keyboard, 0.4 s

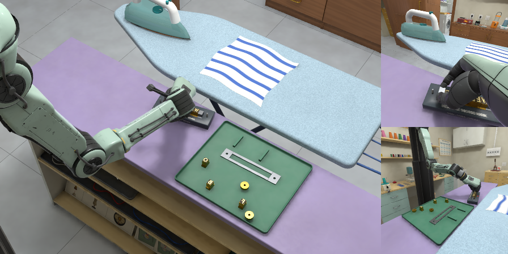R -86 1355 1272, -41 86 30, 49 -7 87, 4, tips 21 39 148, 22 71 150, 8 54 76, -13 52 67. Camera 1408, -1 76 65, 100 1 0

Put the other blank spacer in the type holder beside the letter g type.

> f4 s1 x4
